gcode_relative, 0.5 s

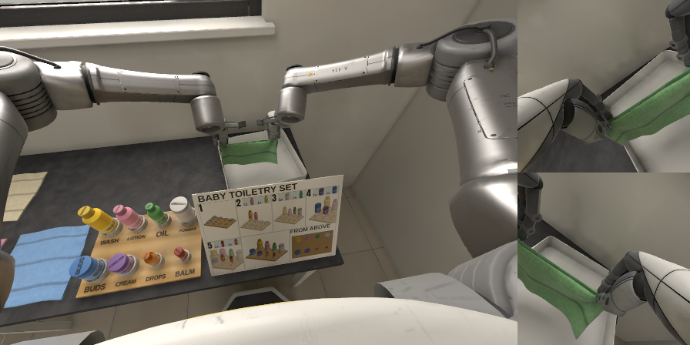R 676 -139 191, -1 0 -100, 100 5 0, 0, tips 18 48 132, 20 65 136, 5 61 135, -11 57 132. L 669 48 192, 0 0 -100, -100 -4 0, 1, tips 18 -47 132, 27 -64 136, 7 -64 136, -12 -57 131. Base. Head -8 52. Camera 132 -11 694, 61 -8 -79, -14 -99 0

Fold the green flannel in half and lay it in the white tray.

T1 G91 G1 X-14.7 Y-40.1 Z-16.2 A0.0 B0.0 C4.3 S0.0
T2 G91 G1 X-29.4 Y-39.7 Z-14.1 A0.0 B0.0 C4.3 S0.4
